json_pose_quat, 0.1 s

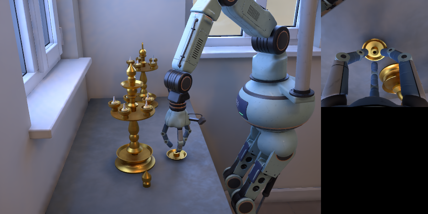R 409 300 49, 0 0 -100, 81 59 -1, 35, tips 0 -25 147, 22 12 146, -22 13 146. Base. Camera 525 1345 648, -5 -92 -39, -100 5 -1
{"arm": {"position": [0.409, 0.300, 0.049], "rotation": [0.000, -0.455, -0.890, 0.003], "gripper": 0.035, "thumb": [0.000, -0.025, 0.147], "index": [0.022, 0.012, 0.146], "middle": [-0.022, 0.013, 0.146]}, "base": [0.000, 0.000, 0.000]}

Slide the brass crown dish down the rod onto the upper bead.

{"arm": {"position": [0.409, 0.299, 0.031], "rotation": [-0.002, -0.455, -0.890, 0.002], "thumb": [0.000, -0.026, 0.147], "index": [0.022, 0.013, 0.147], "middle": [-0.023, 0.013, 0.146]}}
